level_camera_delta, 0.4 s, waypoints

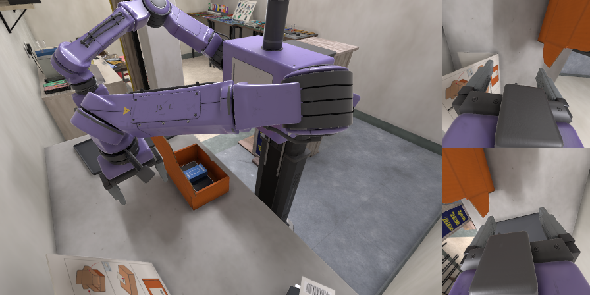R -375 400 616, 17 99 -2, -80 13 -58, 94. L -187 401 351, 5 99 16, 82 -13 55, 94. Base. Camera 1465, 0 63 78, 100 0 0

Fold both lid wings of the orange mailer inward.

R498501499 L499500500 B454500500
